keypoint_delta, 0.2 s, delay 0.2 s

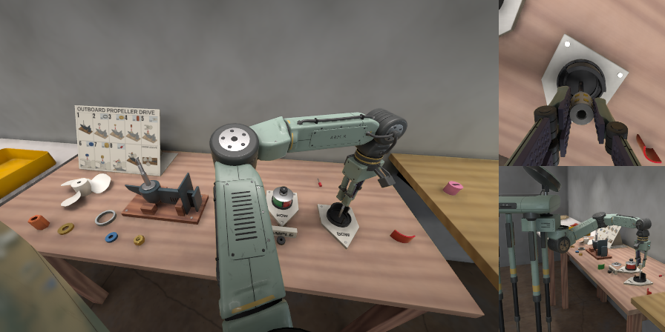R 320 438 402, 0 100 0, 92 0 38, 23. Base. Camera 560, 0 61 79, 100 0 0

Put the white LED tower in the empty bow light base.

R499530500504501502496501498 B500500500
